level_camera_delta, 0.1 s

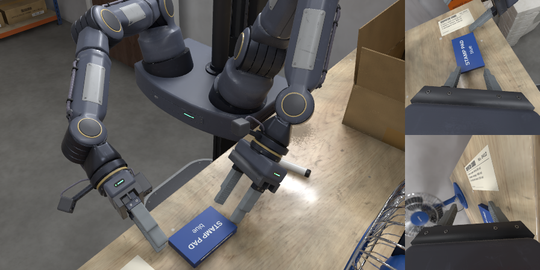R -69 550 384, 63 44 -65, -12 87 47, 74. L 55 571 476, -52 74 -42, -41 22 89, 54. Camera 1512, 1 64 77, 100 -1 0

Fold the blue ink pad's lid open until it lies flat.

R501499501501500500500 L500503500496501496500
